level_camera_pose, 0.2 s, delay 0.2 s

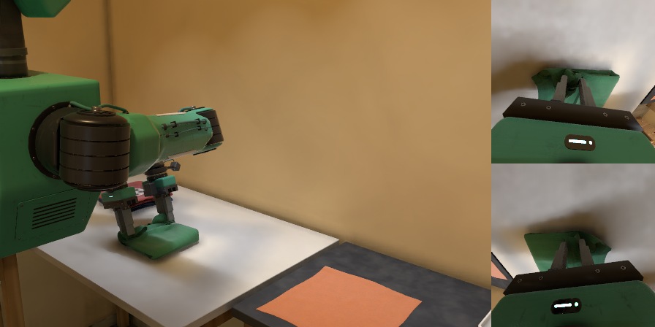R -330 589 1352, 24 95 -22, -70 32 64, 24. L -232 586 1447, 23 95 -22, 70 -32 -63, 24. Base. Camera 631, 0 28 96, 100 -1 0
R418647588524595478430532564024 L442646612523595478570468437024 B500500500

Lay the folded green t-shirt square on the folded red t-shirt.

R416639589515598486428521566034 L440638614515598486573479434034
